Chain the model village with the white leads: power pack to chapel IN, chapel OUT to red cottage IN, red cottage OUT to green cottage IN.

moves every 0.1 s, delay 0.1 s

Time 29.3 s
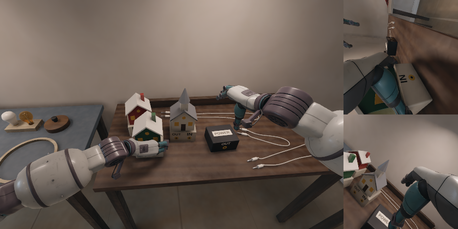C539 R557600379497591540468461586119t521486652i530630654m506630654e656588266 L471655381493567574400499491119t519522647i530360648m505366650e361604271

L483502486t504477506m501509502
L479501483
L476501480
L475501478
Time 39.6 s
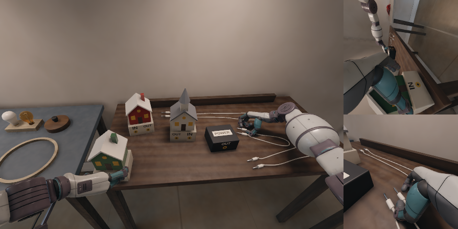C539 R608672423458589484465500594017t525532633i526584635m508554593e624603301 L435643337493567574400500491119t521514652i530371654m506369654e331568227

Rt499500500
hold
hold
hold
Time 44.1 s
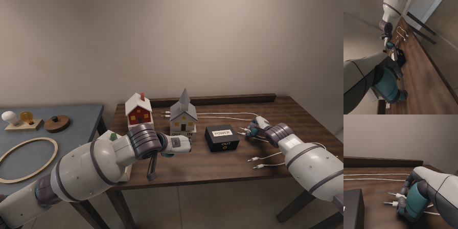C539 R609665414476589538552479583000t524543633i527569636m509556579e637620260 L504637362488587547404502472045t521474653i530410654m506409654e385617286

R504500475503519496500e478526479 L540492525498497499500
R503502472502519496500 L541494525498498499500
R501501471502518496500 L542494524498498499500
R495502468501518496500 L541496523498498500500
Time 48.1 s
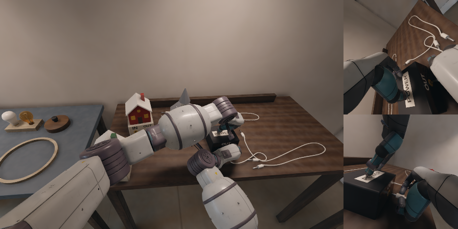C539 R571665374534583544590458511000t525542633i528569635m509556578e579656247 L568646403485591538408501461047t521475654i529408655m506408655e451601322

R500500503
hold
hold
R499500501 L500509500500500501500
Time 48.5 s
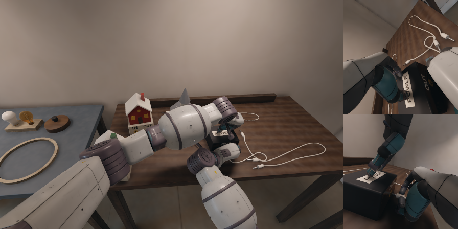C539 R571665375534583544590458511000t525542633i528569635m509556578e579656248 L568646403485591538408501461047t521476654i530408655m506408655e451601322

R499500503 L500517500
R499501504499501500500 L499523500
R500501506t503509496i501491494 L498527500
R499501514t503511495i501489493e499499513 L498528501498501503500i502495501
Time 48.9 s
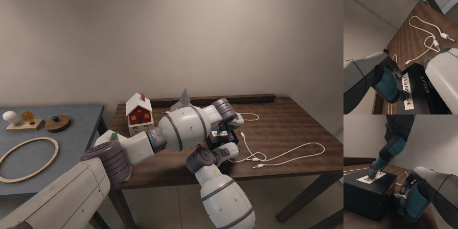C539 R571665376534584543590458510000t525542633i528569635m509556578e578656250 L569647404486591540408503461045t520476654i528412653m506408655e452603322

R499501523t504513494i502488492 Lt503500500
R500500529t504515493i503486492 Li505493502
R500500528t504518492i503485491 Lt506500500
R502499522t502519491i503483490 Li507492503
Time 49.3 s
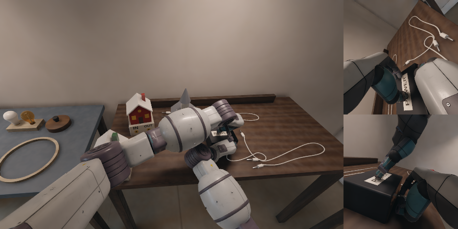C539 R570666383534584543590458510000t524542632i528568635m509556578e577655256 L569647404486591540408503461046t517476653i526412653m506408655e453603322

Lt507499500i507491503
Lt508499501i508491504
Lt509500501i508490504
Lt509500501i509490503
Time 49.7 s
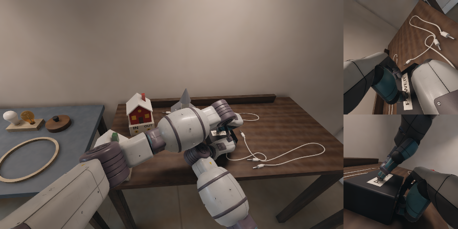C539 R569665384534584543590458510000t524542632i528568635m509556578e576655258 L568647405487590541408504461045t518476653i527412653m506408655e452603322

R505500510 L502525499t509503501i508485503m500497500
R505500507 L503520499t509505501i509483502m500496500
R506500504 L504516499t510506501i510482502m500497500
R506500503 L504512499t509506500i510481501
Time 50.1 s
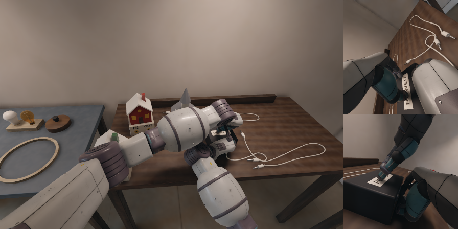C539 R569665384534584543590458510000t524542632i528568635m509556578e576655257 L568647404487590541408504461049t521477653i528409655m506405655e452603322

R505500502 L503508500t507505500i510483501
L502502500i508486500
L502497500t501502500i507490500
L503493500t495499500i504494500
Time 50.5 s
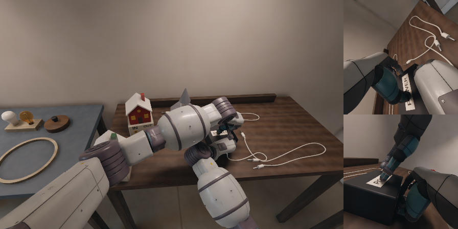C539 R569665383534584543590458510000t524542632i528568635m509556578e575655256 L568645403485591539408502461061t529482654i536396656m506405655e451602321

L502491501499500502500t493498500i497504500
L501495500i493510500
R501501500 Li493511499
Li495507499
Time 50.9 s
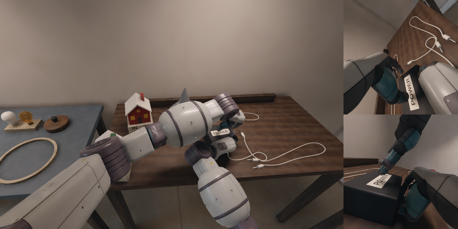C539 R570665383534584543590458510000t523542633i528568636m509556578e575655256 L568642403484591538408500461058t522480654i533399656m506405655e452600322

hold
Li499501500
hold
L499505499i500501500
L499506499
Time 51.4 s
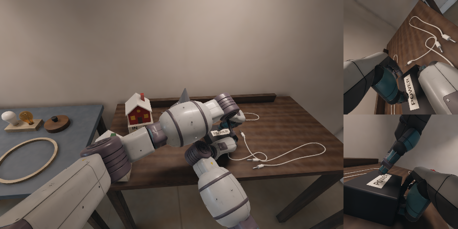C539 R570665383534584543590458510000t523543633i528568636m509556578e575655256 L568642403483591538408500461055t522480654i530404655m506405655e452600322

hold
hold
hold
hold
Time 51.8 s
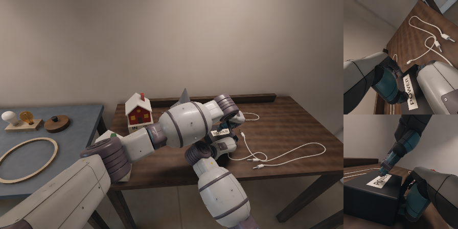C539 R570665383534584543590458510000t523543633i528568636m509556578e575655256 L568643403484591538408500461055t522480654i530405655m506405655e452600322

hold
L500502500
Rt502511495i501489493 L500502501500499500500t500497500i500503500m500503500
R500501499t500502499i500498499 L498503502500495499500i500502500m500501500e500500499
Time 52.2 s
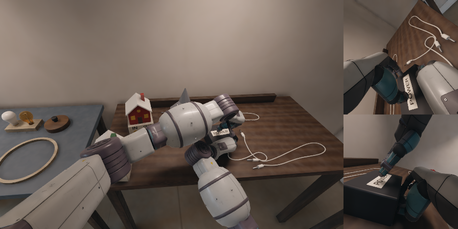C539 R570665383534584543590458510000t523543633i528568636m509556578e575655256 L568643403483591538408500461055t522480654i530405655m506405655e452600322

Rt500499500i501500500 L496505502500493499500t500487498i500508499m500504499
Ri500501500 L496508502t499498500i500502500m500502500
R501502496t500499500i500501500 L497510501t500494499i500504499m500503499
R503502490t500499500i500501500 L498507501t500504500i500498500m500500501
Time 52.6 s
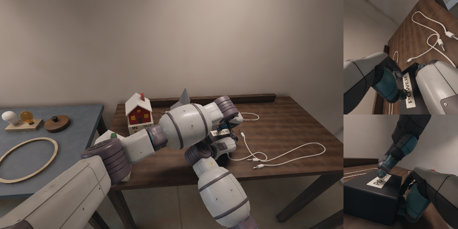C539 R570665383534584543590458510001t523541633i528570636m509556578e575655256 L566646404482591537411500455043t522473653i530410654m506408654e452601322

R504503485t500495500i500504500e508502487 L499503500t500503500
R504503484t501491501i499511499m500499506e508502487 Li500498501
R503502489t501492500i498512498m500497509e506501490 Li500498501
R501501495t501497500i499507499m500499510 Li500498501m500500499
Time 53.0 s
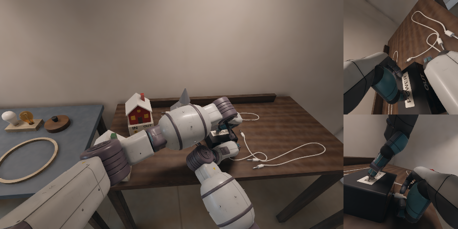C539 R571666378534584543590458510008t523537633i528574636m509556579e578655251 L566646404482591537411501455046t521475653i530410654m506408655e452602321

Rt500502500i499501500m500500508
Rt500504500m500501506 Li501497500
Rm500500504 Li501496501
Ri500499500
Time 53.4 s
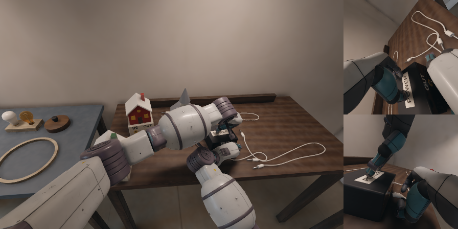C539 R571666377534584543590458510012t524535633i526580635m509554591e579655250 L566646404482591537411501455046t521476653i530410654m506408654e452602321

Rt500499500i500499500m500500501
Rt500502500i500496500 Li501495500
Rt500503500i500495500
Rt500504500i500495500
Rt500503500i501495500 Li500494501
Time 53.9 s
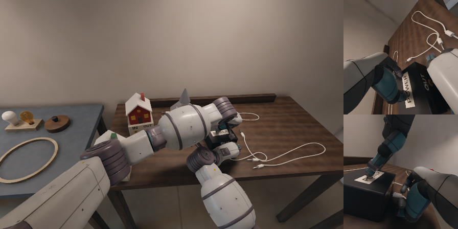C539 R571666377534584543590458510007t524538633i526576635m509554593e578655250 L566646404482591537411501455046t521476653i530410654m506408654e452602321

Rt500503500i501495500
Rt500503500i501495500
Rt500504500i500495500 Li501494501
Rt500500499i500499499
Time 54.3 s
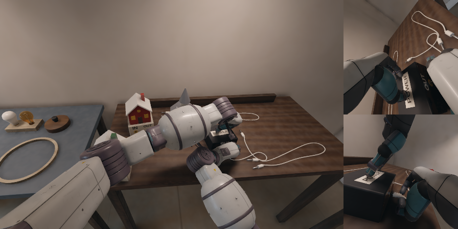C539 R571666377534584543590458510001t524541634i527571636m509554593e578655250 L566646404482591537411501455047t521476653i530409654m506408654e452602321

Rt501507496i501493496m500500498
Rt502513493i503488492m500499496
Rt502517492i503484491
Rm500500496
R500500501t503518491i502483490m500500496
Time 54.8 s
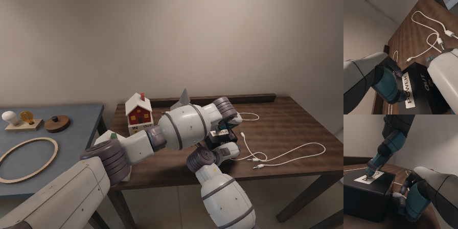C539 R571666376534584543590458510000t524543632i529569634m509554589e578655250 L566646404482591537411501455047t521476653i530408655m506408654e452602321

Rt504519490i501483490m500500496
Rm500500496
Rt505520490m500500496
Rt504519490i503484491m500500496
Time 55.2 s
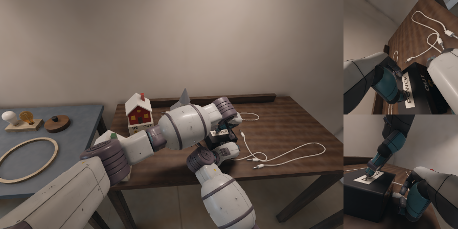C539 R571666377534584543590458510000t522543633i528567634m509554585e578655250 L566646404482591537411501455047t521476653i530408655m506408654e452602321

Rt504516492i503486493m500500496 L500509500500499501500
R500500502500499500500t504512494i502490495m500500496 L500518500e501500501
Rt503510496i501492497m500501497 L499525501e499495504
R500501503501499500500m500502498 L497530502e500497502
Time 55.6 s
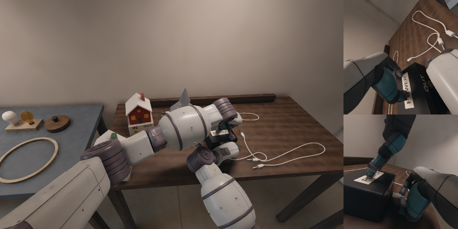C539 R571666377534584543590458511000t522543633i528567634m509554580e579655251 L567647405483591538411502454047t521476653i529409654m506408654e452601322

R499501509t503512494i502490495 L496531502e502503500
R498502516t503513493i502489494 L496531503
R497501522t504513494 L496531504497500504500t503497500i504499501m500501500
R496500526t505514493i502487493m500500501 Lt504494500i504503501m500502500
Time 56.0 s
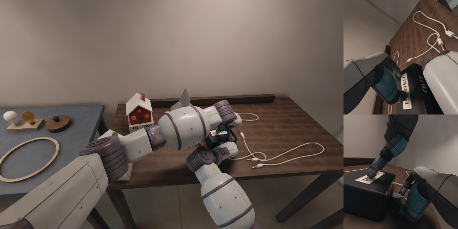C539 R571666379534583544590458511000t521543634i528567635m509556578e579655253 L567648406484590539411504454046t518475652i526409654m506408654e451600325

R497501522t506516492i503485492 Lt504491499i504506500m500503499
Rt508518492i504483491
Rt509519491i504481490 Lt505492500i505505501m500501500
Rt509520490i504481489 Lt505493500i505505501
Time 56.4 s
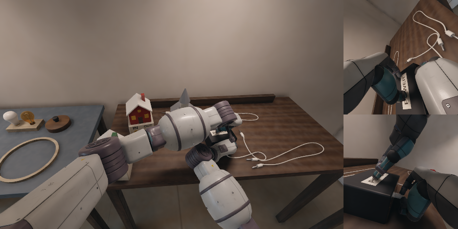C539 R570666383534583544590458511000t517545632i527568635m509556578e577655256 L567648406483590540412504453044t517474652i525408653m506410653e451600325

Lt505494500i505504501
R499501511 Lt505495500
R500501508 Lt505497500i505503501m500499500
R501501505 Li505502501
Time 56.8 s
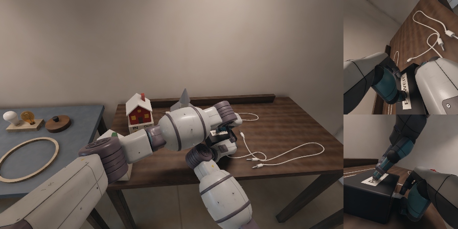C539 R570666383533583545590458511000t517545633i527568635m509556578e577655256 L567647406483590540412504453044t517474652i525409653m506411654e451600325

R501501504 Lt504498500i504501501
R501501503499500500500
R501501503 Lt504496500i504501501
Lt504494500i504502501m500501500
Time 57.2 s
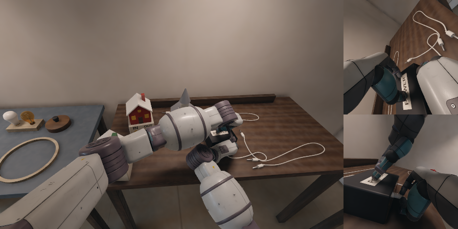C539 R571666382533583545590458511000t519544633i528567635m509556578e578655254 L567647405483590539411504454046t518476652i526410653m506410654e451600324

Lt504493500i504503501
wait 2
R501501503t508519489i504482489m500500501 L495520505t504494500i502502501
R501501502t507510495i502493494m500499505 L495512506t504498500i502500501m500498500
R501501501t505497499i499507499m500501508 L495507506t503503501i502497501m500495501
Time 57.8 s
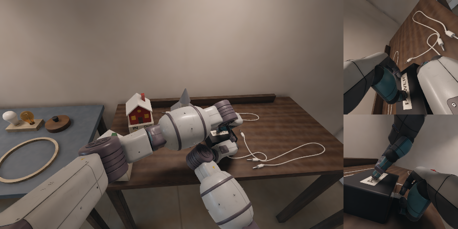C539 R571665381533583544590458511000t519544633i528567635m509556579e577655253 L567647404483591539411503454043t519474653i526409653m506410654e451599324

Rt504490501i498515500m500499512 L495504505t502506501i502495501m500494501
R501500500t504489502i497516501m500499510 L495500504i502494501
R501501499t503489502i498511501m500499506 L497495504i502494501m500498500
R501501496t502496499i500503500e505498497 L498488503i503497501
